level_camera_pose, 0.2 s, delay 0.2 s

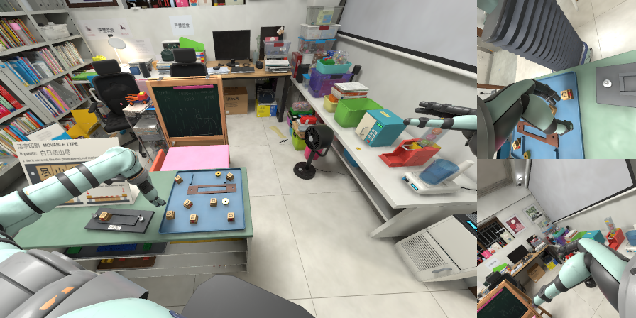R 358 171 293, -62 16 77, 78 2 62, 81, tips 13 -10 103, 18 89 104, 3 90 105. L -334 535 335, -13 93 34, -68 -33 65, 44, tips 12 -11 105, 18 -67 106, 3 -68 105. Base. Camera 642, -2 70 71, 100 3 0
R590543323438516577578502562081t500500500i500500500m500500500 L416634334487593534432467565044t500500500i500500500m500500500 B500500500

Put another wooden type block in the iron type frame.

R590543323438516577578503562081 L436637338499600508416495554044t500500499i500500499
